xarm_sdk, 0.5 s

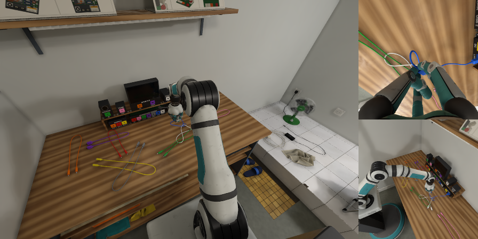R 689 -115 111, 7 -2 -100, 26 -96 4, 27, tips 0 28 100, 9 -1 147, 14 12 151, -13 13 152, -9 -1 147. Base. Camera 19 152 783, 67 -30 -68, -41 -91 0
arm.set_servo_cartesian([689.1, -115.4, 110.6, 177.9, -3.5, 15.2])
arm.set_gripper_position(147)
arm.move_thumb(0.0, 28.2, 100.4)
arm.move_index(8.9, -1.2, 146.5)
arm.move_middle(13.9, 12.2, 151.2)
arm.move_ring(-12.9, 13.2, 151.7)
arm.move_little(-8.6, -0.9, 147.1)
base.move(0.0, 0.0, 0.0)

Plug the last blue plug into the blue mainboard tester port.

arm.set_servo_cartesian([749.0, -92.1, 122.4, 172.3, -6.5, 45.1])
arm.set_gripper_position(65)
arm.move_thumb(0.0, 28.2, 100.3)
arm.move_index(-4.8, 5.7, 137.2)
arm.move_middle(-0.4, 5.2, 144.4)
arm.move_ring(0.4, 6.5, 145.9)
arm.move_little(6.7, 4.2, 136.9)
